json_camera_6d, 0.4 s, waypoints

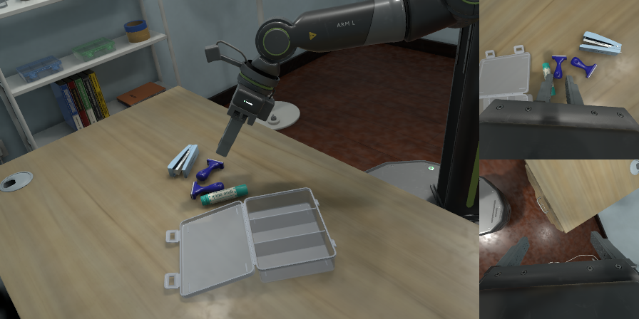R -108 -464 1074, -3 96 28, -96 4 -27, 110. L -27 -25 797, -42 82 38, 8 -39 92, 22. Camera 515, -14 -82 -56
{"right": {"position": [-0.108, -0.464, 1.074], "rotation": [0.271, 0.281, -0.921, -0.962, 0.044, -0.269], "gripper": 0.110}, "left": {"position": [-0.027, -0.025, 0.797], "rotation": [-0.904, -0.416, -0.102, 0.075, -0.389, 0.918], "gripper": 0.022}}

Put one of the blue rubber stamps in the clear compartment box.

{"right": {"position": [-0.109, -0.463, 1.075], "rotation": [0.271, 0.281, -0.921, -0.962, 0.044, -0.270], "gripper": 0.110}, "left": {"position": [-0.064, 0.045, 0.830], "rotation": [-0.905, -0.413, -0.102, 0.075, -0.392, 0.917], "gripper": 0.022}}
